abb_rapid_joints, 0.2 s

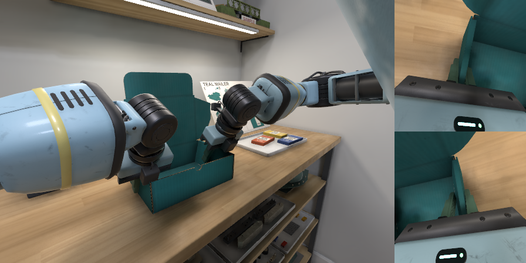R joints 111 45 -91 122 48 -83 86, 530 -181 859, 53 -4 -84, -10 -100 -2, 22. L joints 108 23 -89 107 48 -83 79, 550 42 844, 51 -6 -86, -12 -99 0, 9. Torso joints 365. Base. Camera 166 203 1086, 71 -65 -26, -68 -73 -1
T_ROB_R: MoveAbsJ [110.5,45.3,-90.6,122.4,48.2,-83.1,86.0], vmax, fine, tool0;
T_ROB_R: g_MoveTo 22.1;
T_ROB_L: MoveAbsJ [107.7,23.5,-88.5,107.4,47.9,-83.3,78.8], vmax, fine, tool0;
T_ROB_L: g_MoveTo 9.0;
Set_torso [364.8];
Set_base [0.0,0.0,0.0];

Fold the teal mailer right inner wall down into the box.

T_ROB_R: MoveAbsJ [110.3,45.9,-91.1,122.4,47.8,-83.5,85.3], vmax, fine, tool0;
T_ROB_R: g_MoveTo 12.8;
T_ROB_L: MoveAbsJ [107.4,23.7,-88.9,107.8,46.4,-82.8,79.4], vmax, fine, tool0;
T_ROB_L: g_MoveTo 4.7;
Set_base [-0.1,-0.1,0.0];
